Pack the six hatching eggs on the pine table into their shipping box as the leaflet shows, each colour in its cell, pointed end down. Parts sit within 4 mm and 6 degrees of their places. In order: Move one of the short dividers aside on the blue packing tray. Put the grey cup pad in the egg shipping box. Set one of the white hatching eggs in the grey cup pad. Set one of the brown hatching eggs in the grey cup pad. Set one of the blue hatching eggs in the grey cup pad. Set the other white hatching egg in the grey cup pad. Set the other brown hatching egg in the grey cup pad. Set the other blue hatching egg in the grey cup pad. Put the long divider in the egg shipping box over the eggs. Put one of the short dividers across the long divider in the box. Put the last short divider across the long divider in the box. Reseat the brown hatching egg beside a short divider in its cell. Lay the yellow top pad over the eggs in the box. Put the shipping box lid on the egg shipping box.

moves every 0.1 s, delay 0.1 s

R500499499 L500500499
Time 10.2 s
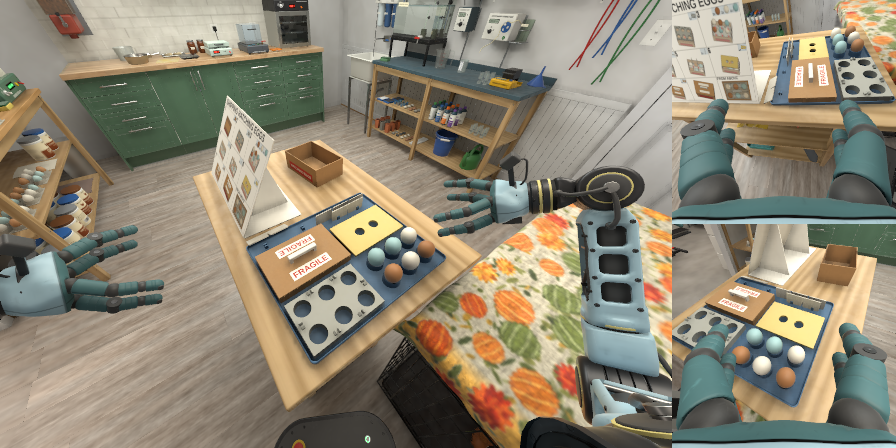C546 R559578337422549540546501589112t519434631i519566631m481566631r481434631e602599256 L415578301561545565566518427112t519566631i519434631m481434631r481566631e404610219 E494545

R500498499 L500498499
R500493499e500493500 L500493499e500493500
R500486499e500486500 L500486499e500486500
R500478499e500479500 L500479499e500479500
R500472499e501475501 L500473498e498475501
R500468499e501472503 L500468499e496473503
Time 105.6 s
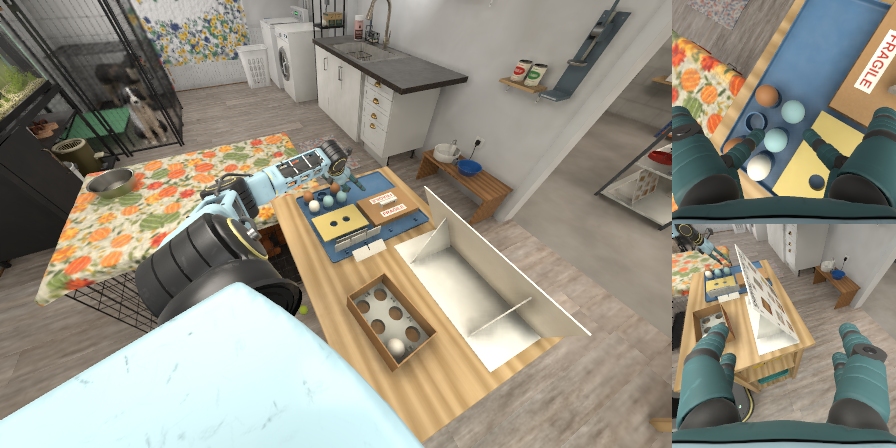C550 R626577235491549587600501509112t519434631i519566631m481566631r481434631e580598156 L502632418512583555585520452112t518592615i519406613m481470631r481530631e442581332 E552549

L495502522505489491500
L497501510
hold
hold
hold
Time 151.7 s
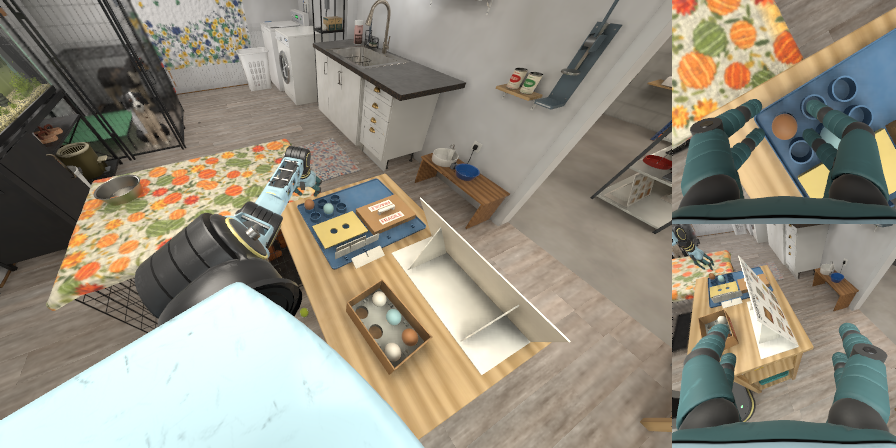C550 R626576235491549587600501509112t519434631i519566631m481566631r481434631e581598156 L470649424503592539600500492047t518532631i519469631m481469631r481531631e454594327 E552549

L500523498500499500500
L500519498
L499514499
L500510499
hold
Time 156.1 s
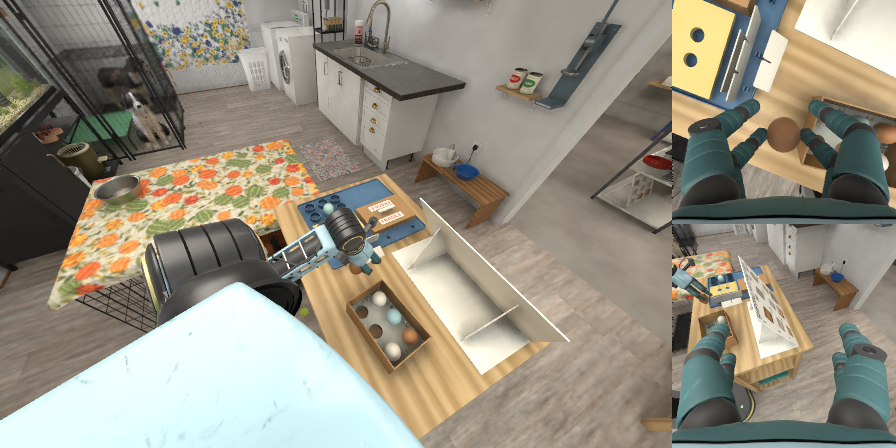C550 R626577236491549587600501509112t519434631i519566631m481566631r481434631e581598156 L517636330524593527573501432050t518533631i519467631m481474632r481526632e438612287 E552549

L522504438500512499500e504503491
L520504442500511498500e505503491
L517505450500510498500e505503491
L513505459500508498500e505503491
L509504470500506499500e504502494
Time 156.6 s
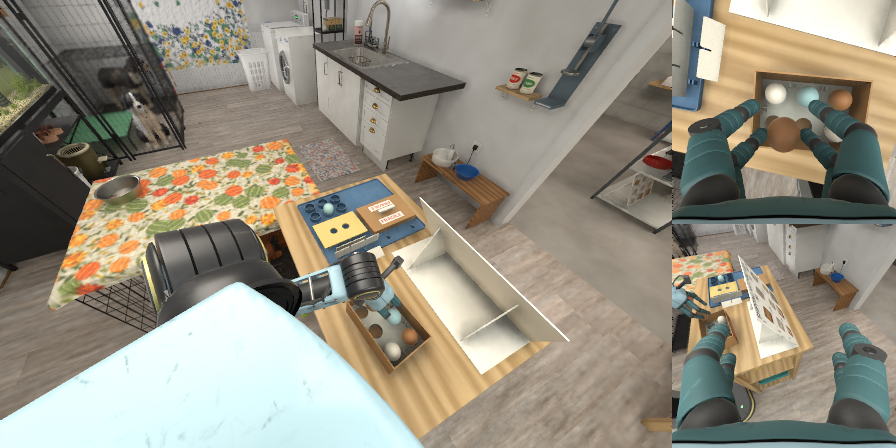C550 R626577236491549587600501509112t519434631i519566631m481566631r481434631e581598156 L527638304530592524560501420050t518533631i519467631m481474632r481526632e439613283 E552549

L505502480499504499500
L502501490
hold
L499500499500501500500
hold
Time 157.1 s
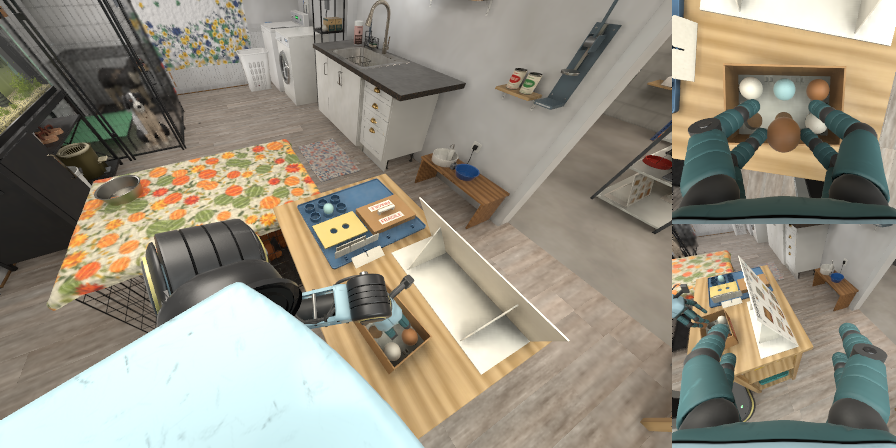C550 R626577236491549587600501509112t519434631i519566631m481566631r481434631e581598156 L530639296533592522556500417050t518533631i519467631m481474632r481526632e440614281 E552549

hold
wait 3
L498500501
hold
hold
hold
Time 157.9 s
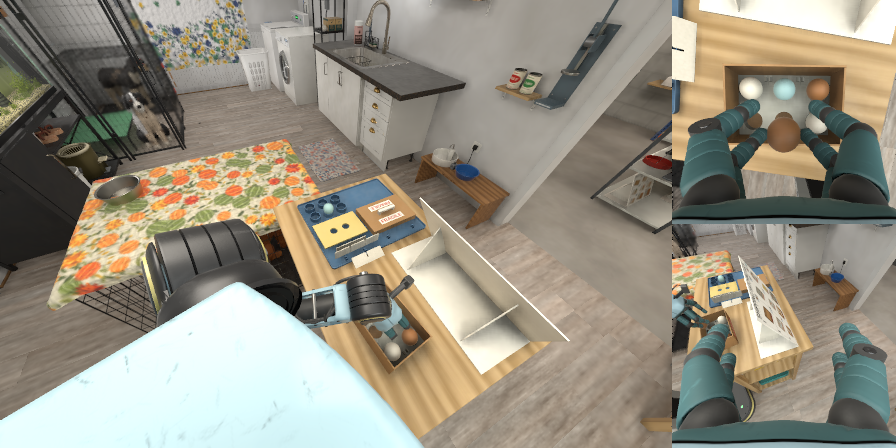C550 R626577236491549587600501509112t519434631i519566631m481566631r481434631e581598156 L530640296533592522555500416050t518533631i519467631m481474632r481526632e439614281 E552549

L499509500
L500518500
L499527500499500501500
L499530500
L498531500
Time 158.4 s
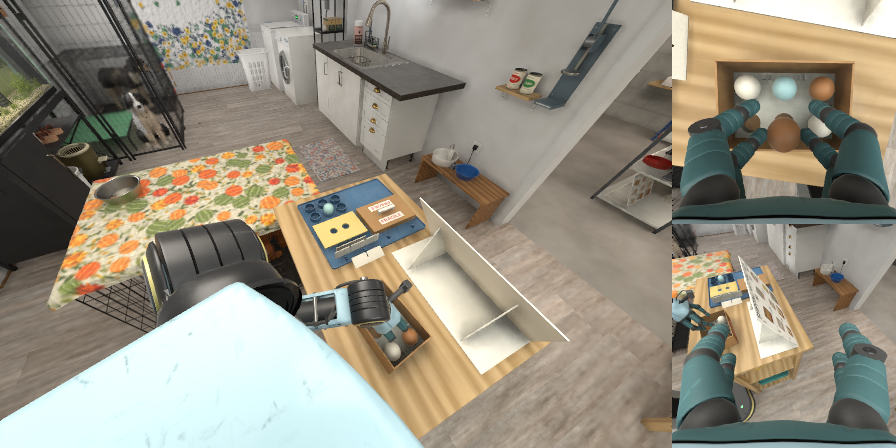C550 R626577236491549587600501509112t519434631i519566631m481566631r481434631e581598156 L530648296532592521555500417050t518533631i519467631m481474632r481526632e438613280 E552549

L498530500
L498526500
L498520500e496498502
L499515500
L499511500
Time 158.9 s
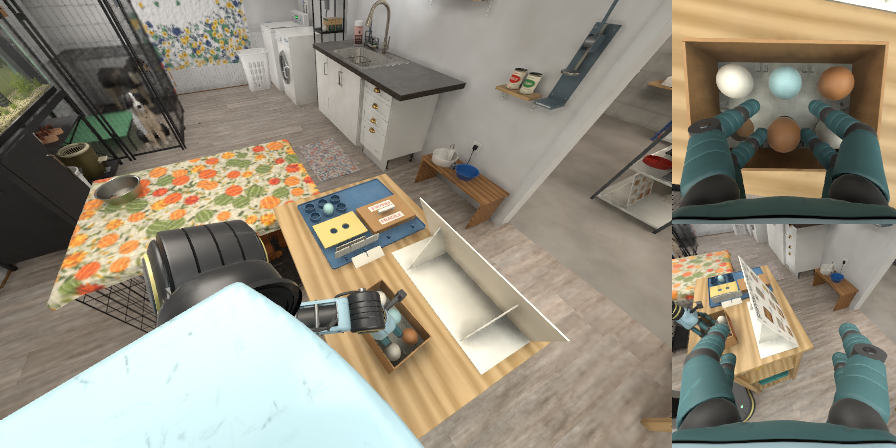C550 R626577236491549587600501509112t519434631i519566631m481566631r481434631e581598156 L530659296532592521555500417050t518533631i519467631m481474632r481526632e436612280 E552549

L499507499
hold
hold
L499500500
hold
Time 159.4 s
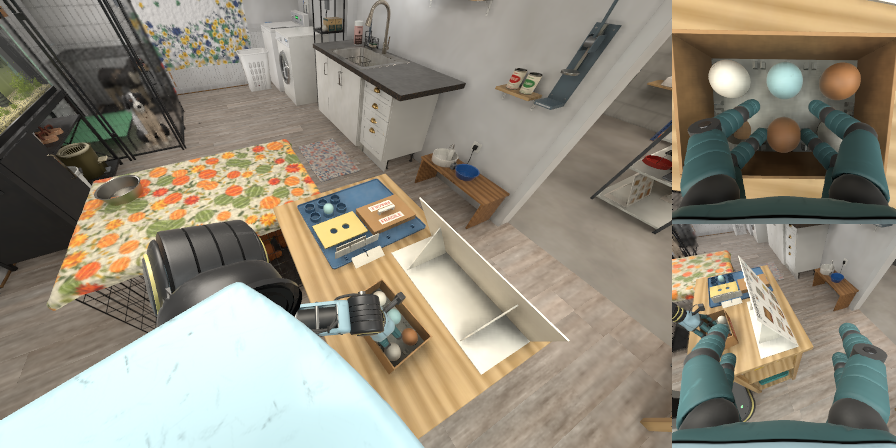C550 R626577236491549587600501509112t519434631i519566631m481566631r481434631e581598156 L530660296532592521555500416050t518533631i519467631m481474632r481526632e436612280 E552549

Lm500494500r500507500
Lm500493500
Lm500493500r500508500
Lm500496500
Lm500500499r500501500
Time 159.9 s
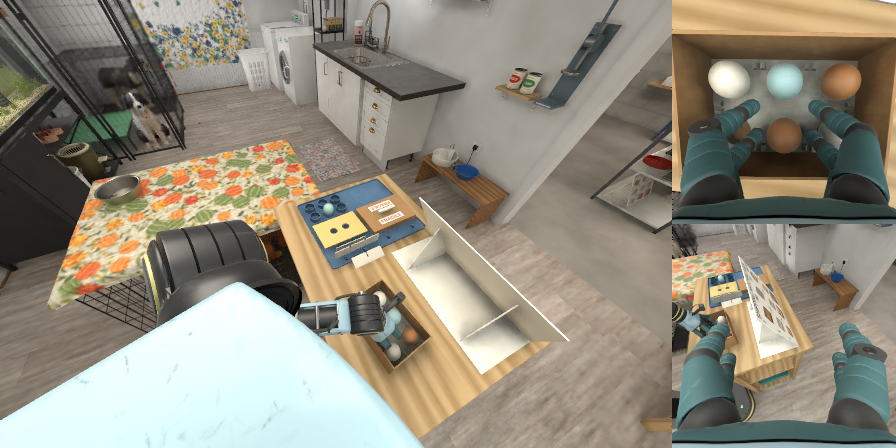C550 R626577236491549587600501509112t519434631i519566631m481566631r481434631e581598156 L530661296532592521555500416050t518533631i519467631m481467632r481534632e436612280 E552549

hold
hold
Lm500501500r500499499
hold
hold
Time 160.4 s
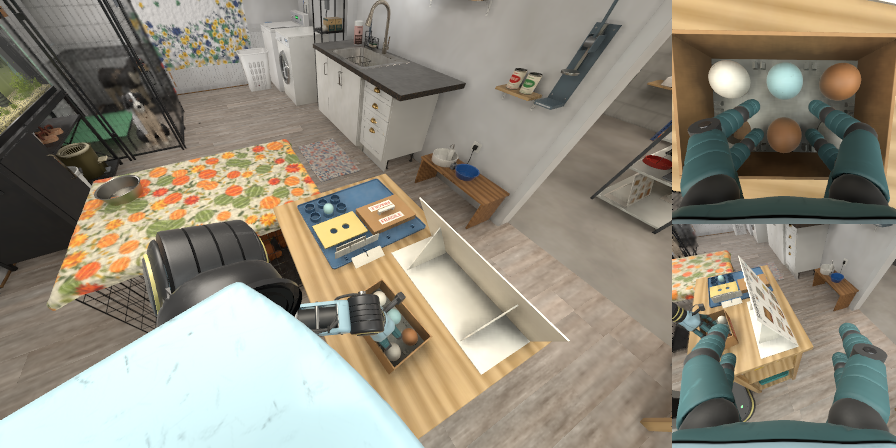C550 R626577236491549587600501509112t519434631i519566631m481566631r481434631e581598156 L530661296532592521555500416050t518533631i519467631m481469631r481533631e436612280 E552549

hold
hold
L497490499t500506500i500494500m500492500r500506500
L496480500501501500500
L493472506502503501500
L492469515503505502500
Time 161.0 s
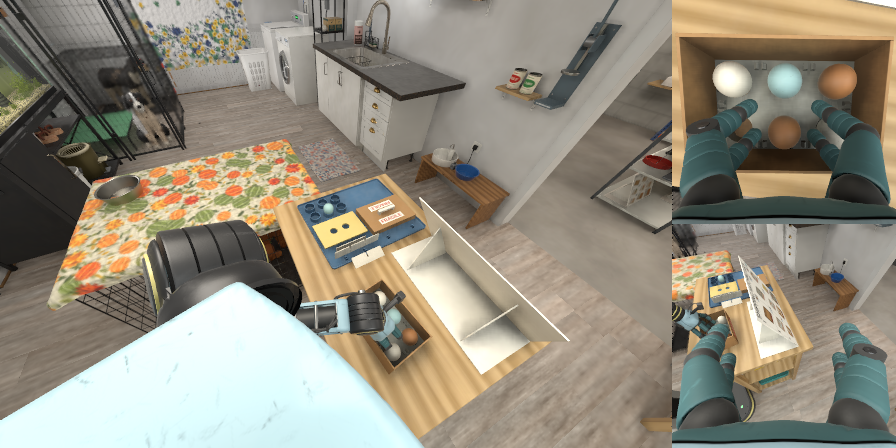C550 R626577236491549587600501509112t519434631i519566631m481566631r481434631e581598156 L529658296532592521555500416058t518537631i519464631m481464631r481536631e436612279 E552549

L489473527505510505500e499496526
L487479537508515508500e498493535
L485485543509518510500e497490539
L485489545510518510500e495487538
L485491545509518510500e494484537
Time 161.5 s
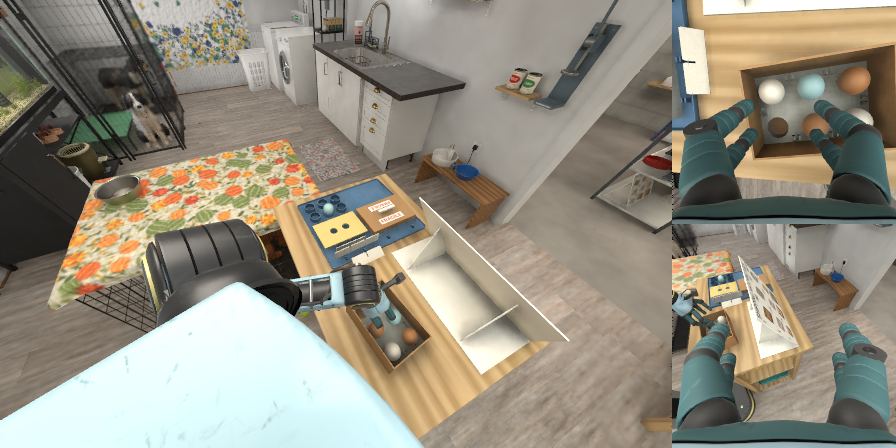C550 R626577236491549587600501509112t519434631i519566631m481566631r481434631e581598156 L525647308528593524539512409061t518539631i519462631m481461631r481538631e434610290 E552549

L484492545509518510500
L485493545509519511500
L484494545509519511500
L485495545508519511500
L485496545508518511500
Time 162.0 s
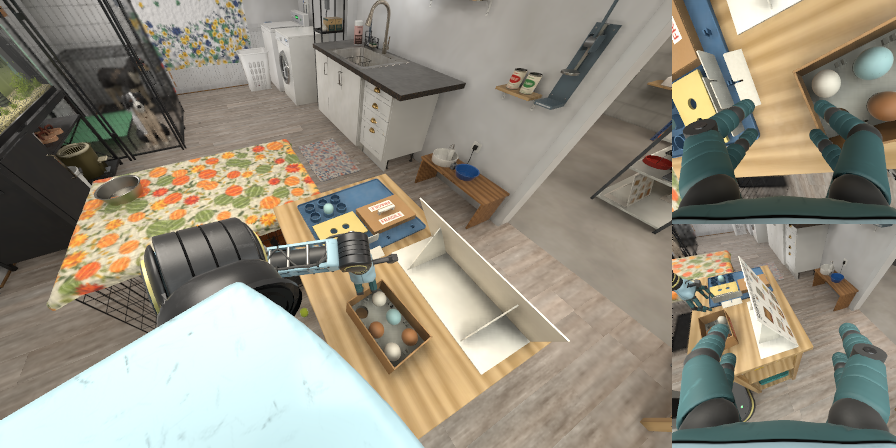C550 R626577236491549587600501509112t519434631i519566631m481566631r481434631e581598156 L519644327521593530509529405061t518539631i519462631m481461631r481538631e431602306 E552549

L485496545507518511500
L484497545507518512500
L484497546507518512500
L484498545507518512500
L484498545507519512500
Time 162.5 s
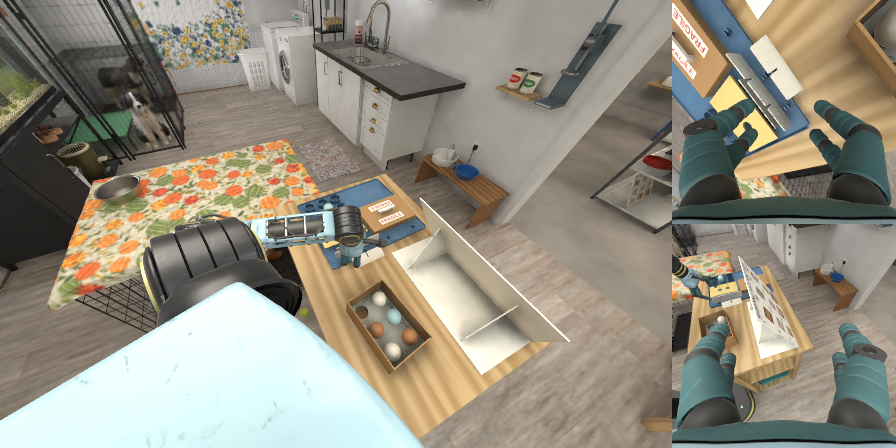C550 R626577236491549587600501509112t519434631i519566631m481566631r481434631e581598156 L512642348514593535477537410061t518539631i519461631m481461631r481538631e429592316 E552549

L485498545506519512500e500476519
L485499545506518513500e502478518
L485499545506518513500
L484500545506518513500
L484500544505518513500
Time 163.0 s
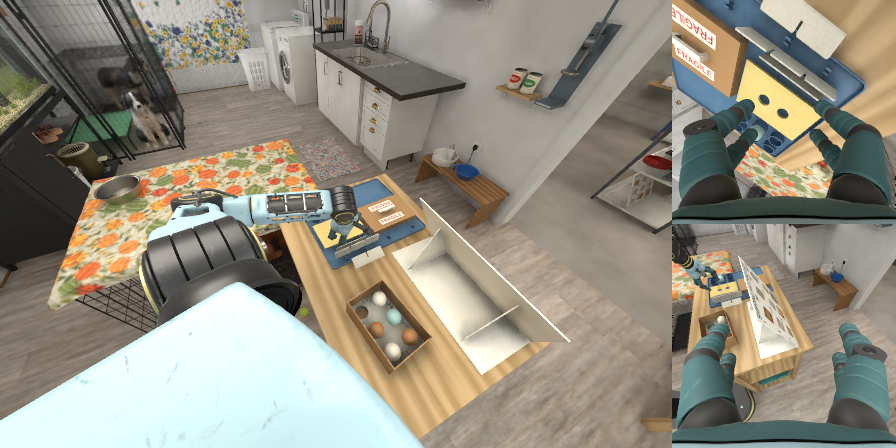C550 R626577236491549587600501509112t519434631i519566631m481566631r481434631e581598156 L506642368507591541446537425061t518539631i519461631m481461631r481538631e429582324 E552549

L485500544505518513500
L485501544504518514500
L485502544504518514500
L485502544504518514500
L485503544504518514500
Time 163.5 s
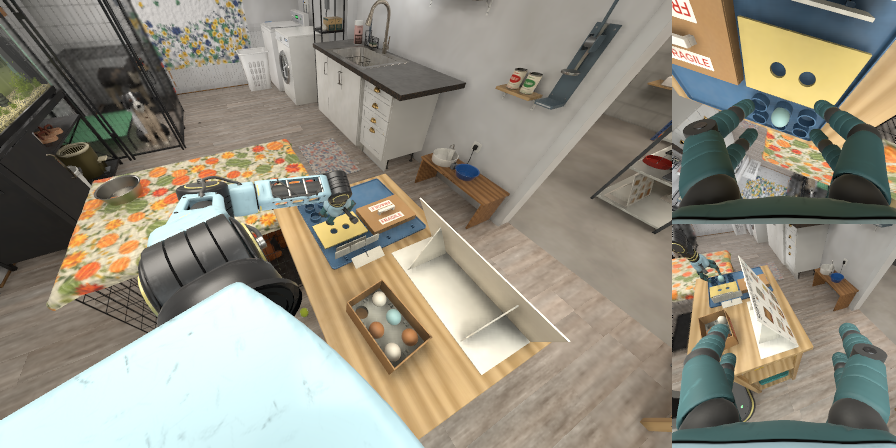C550 R626577236491549587600501509112t519434631i519566631m481566631r481434631e581598156 L499643388500589545420527446061t518539631i519461631m481461631r481538631e433578328 E552549

L486503544504518514500
L486504542503517514500
L487504539503516514500
L489505533502513512500
L491504527502511510500
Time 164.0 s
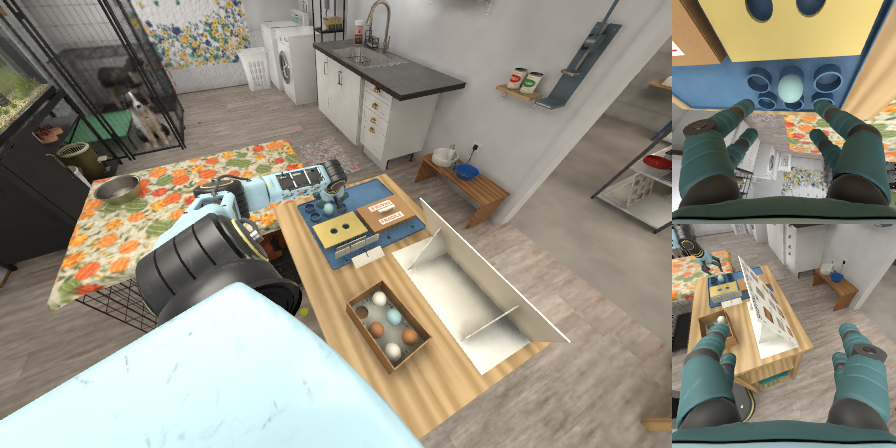C550 R626577235491549587600501509112t519434631i519566631m481566631r481434631e581598156 L493644408494586550405510470061t518539631i519461631m481461631r481538631e440580331 E552549

L494504518502508507500
L496502512502505505500
hold
L499500502
hold
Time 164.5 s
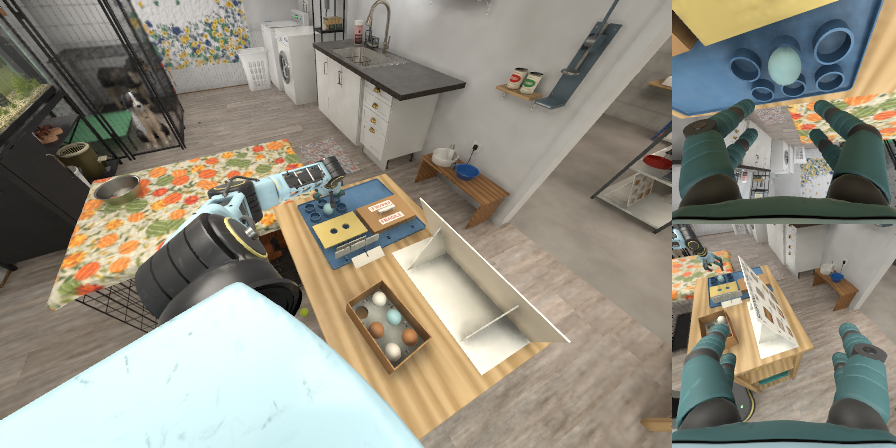C550 R626577235491549587600501509112t519434631i519566631m481566631r481434631e580598156 L490646417490584553402500481061t518539631i519461631m481461631r481538631e445582332 E552549

hold
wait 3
L500498498
hold
hold
hold
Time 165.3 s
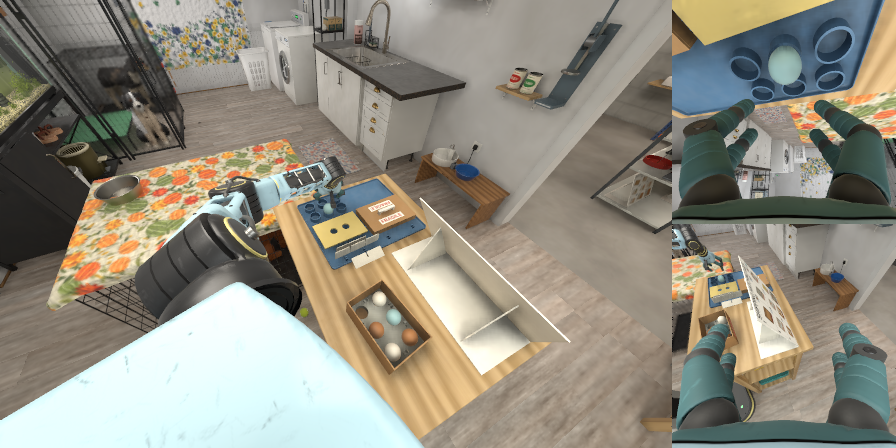C550 R626577235491549587600501509112t519434631i519566631m481566631r481434631e580598156 L490646417490584553402500481061t518539631i519461631m481461631r481538631e445582332 E552549

Lt500492500i500507500m500492500r500507500
Lm500496501r500505501
Lm500491500r500509500
Lm500491499r500509499
Lm500491499r500509499
Lm500491499r500509499
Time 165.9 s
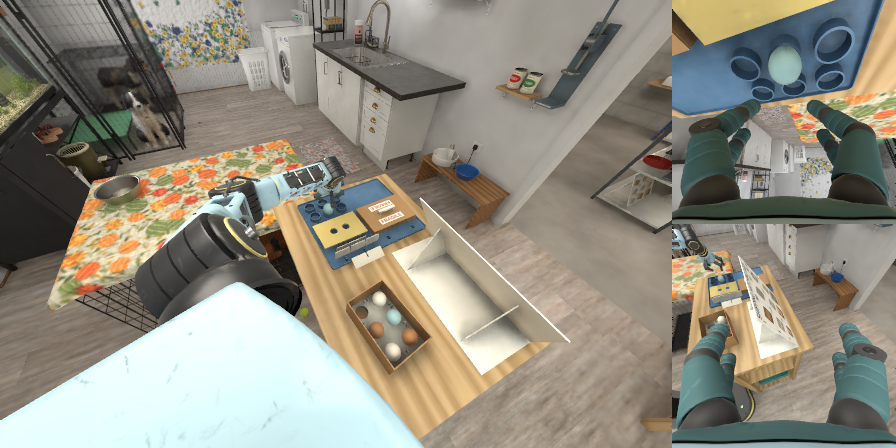C550 R626577235491549587600501509112t519434631i519566631m481566631r481434631e580598156 L490646417490584553402500481047t518531631i519468631m481451631r481548631e445582332 E552549

Lm500491498r500509498
Lm500491498r500509498
Lm500491498r500509498
Lm500491497r500509497
Lm500491497r500509497
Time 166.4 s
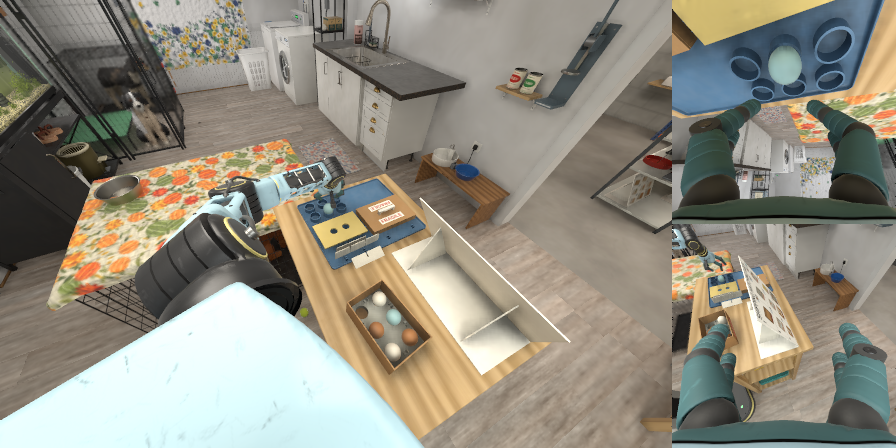C550 R626577235491549587600501509112t519434631i519566631m481566631r481434631e580598156 L490646417490584553402500481047t518531631i519468631m481438629r481561629e445582332 E552549

Lm500492497r500508498
Lm500494498
L499501498m500495499r500505499
L499507498m500496499r500505499
L500515497m500496499r500505498
